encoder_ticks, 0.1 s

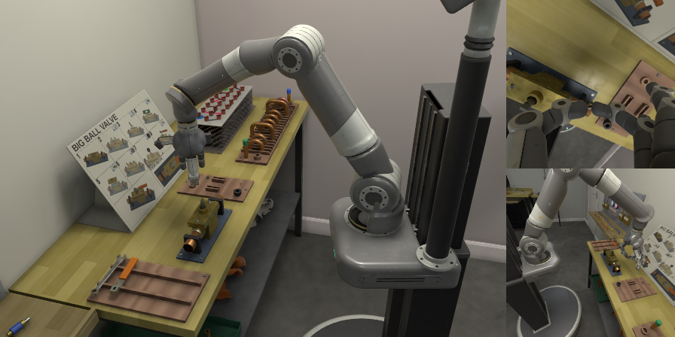R joints 15 26 -11 96 -13 68 31, 568 -231 124, 0 -1 -100, 20 -98 1, 4, tips 0 -16 158, 30 95 176, 0 11 160, -30 95 176. Torso joints 666. Base. Camera 306 1044 932, 5 -85 -52, -100 -3 -4
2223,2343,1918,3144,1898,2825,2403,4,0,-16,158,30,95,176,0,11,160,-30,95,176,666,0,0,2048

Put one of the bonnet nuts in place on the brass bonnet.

2211,2296,1964,3186,1866,2832,2258,0,0,-10,155,30,95,176,0,3,156,-30,95,176,666,0,0,2048
